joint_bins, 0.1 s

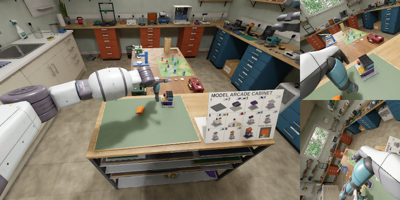R joints 26 60 38 136 -111 83 -55, 519 -416 617, 72 69 -12, 61 -70 -38, 119, tips 21 -14 152, 30 130 154, 6 130 155. L joints 86 24 -87 92 43 -60 73, 765 -105 135, 1 -21 -98, -99 15 -4, 57, tips 22 -5 154, 21 -109 155, 8 -55 93. Torso joints 546. Camera 141 -5 670, 72 -5 -69, -7 -100 0

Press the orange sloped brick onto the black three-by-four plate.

128 129 128 128 128 128 129 255 128 128 128 128 128 128 128 128 128 124 139 129 132 133 141 122 94 128 117 129 129 139 128 129 128 125 128
